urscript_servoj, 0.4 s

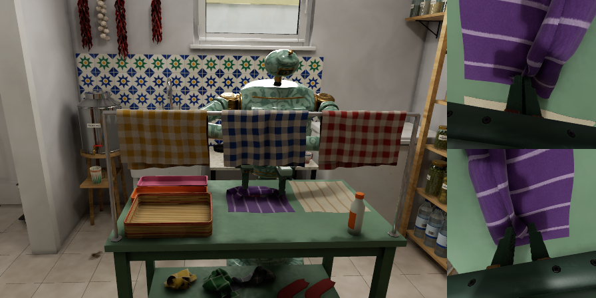R joints 86 44 -84 108 116 -110 9, 468 -194 74, -1 -1 -100, 100 0 -1, 22. L joints 79 3 -81 81 108 -117 25, 469 -40 42, 0 0 -100, -100 0 0, 2. Torso joints 300. Base. Camera 1637 -348 596, -95 5 -30, 5 100 2
servoj([1.4983, 0.7662, -1.4655, 1.8804, 2.0251, -1.9238, 0.1572]) # right
rq_move(205) # right
servoj([1.3805, 0.0571, -1.4094, 1.4171, 1.8919, -2.0342, 0.4284]) # left
rq_move(251) # left
set_torso([0.300])
set_base([0.000, 0.000, 0.0000])

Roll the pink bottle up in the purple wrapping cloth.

servoj([1.5067, 0.7660, -1.4952, 1.9910, 2.0199, -1.9163, 0.2674]) # right
rq_move(247) # left
set_base([0.000, 0.000, 0.0001])
